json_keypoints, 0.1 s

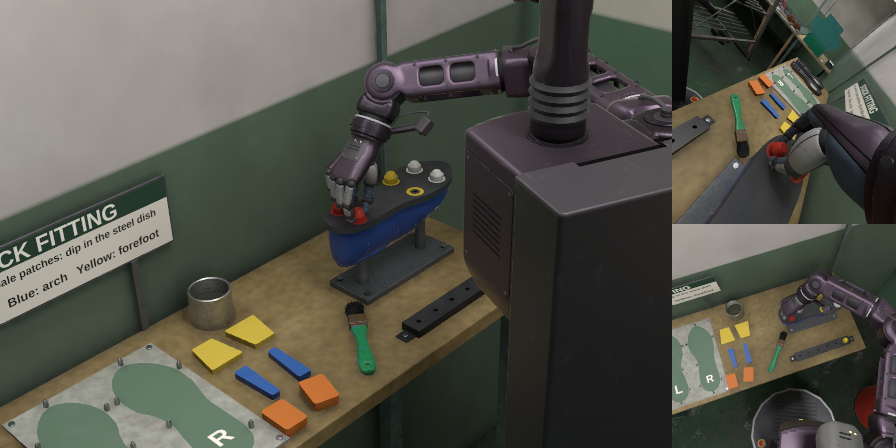R 470 81 161, 0 0 -100, -50 86 1, 10, tips 13 23 104, 12 56 106, 5 36 62, -9 34 55, -18 33 50. Base. Camera -838 569 959, 82 -28 -50, -35 -93 -5
{"arm": {"points": [470.8, 80.2, 280.8, 478.0, 67.6, 160.7, 462.7, 93.9, 160.9], "thumb": [13.0, 23.0, 104.5], "index": [12.4, 55.8, 105.7], "middle": [5.1, 36.4, 61.7], "ring": [-8.8, 34.2, 55.2], "little": [-18.2, 33.0, 49.6]}, "base": [0.0, 0.0, 0.000]}

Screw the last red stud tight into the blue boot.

{"arm": {"points": [470.4, 79.9, 280.4, 475.3, 71.6, 160.4, 465.0, 88.7, 160.5], "thumb": [13.1, 27.5, 103.1], "index": [13.4, 49.7, 103.9], "middle": [4.8, 36.7, 61.7], "ring": [-8.8, 34.2, 54.3], "little": [-17.9, 33.0, 49.4]}}
